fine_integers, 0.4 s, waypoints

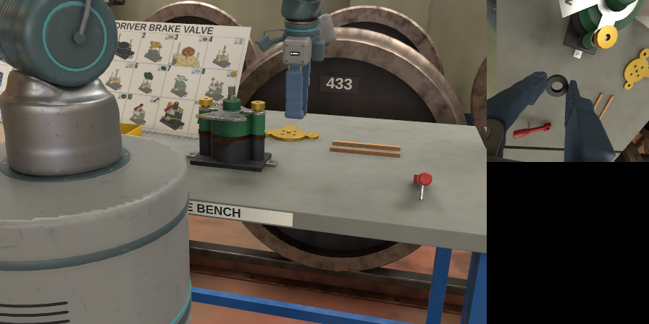R 397 -344 993, 12 -2 -99, 97 -23 12, 37. Camera -670 -273 1251, 94 3 -33, 4 -100 1
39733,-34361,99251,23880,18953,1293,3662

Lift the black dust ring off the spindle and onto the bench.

31878,-46896,91649,23849,18910,1170,2888
